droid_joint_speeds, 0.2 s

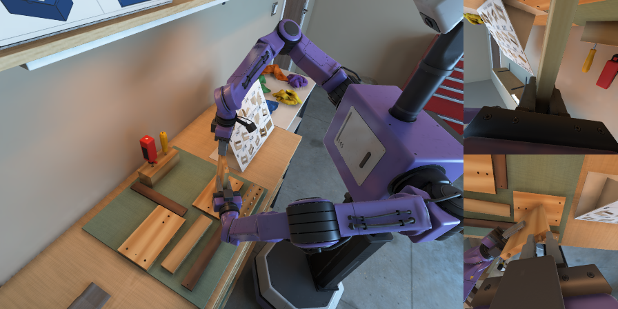R joints 123 31 53 100 -40 -83 94, 503 -135 275, 1 0 -100, -27 -96 0, 21. L joints 94 6 27 80 -115 74 -8, 503 -81 168, 11 -99 0, 99 11 3, 20. Torso joints 843. Base. Camera 577 497 874, -12 -71 -70, -99 8 9

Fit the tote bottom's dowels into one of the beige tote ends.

[0.16, 0.02, 0.02, 0.04, 0.15, -0.12, 0.04, 0.76, 0.04, 0.02, 0.01, 0.08, 0.02, -0.02, -0.05, 0.99, 0.001, 0.000, 0.000, 0.00]
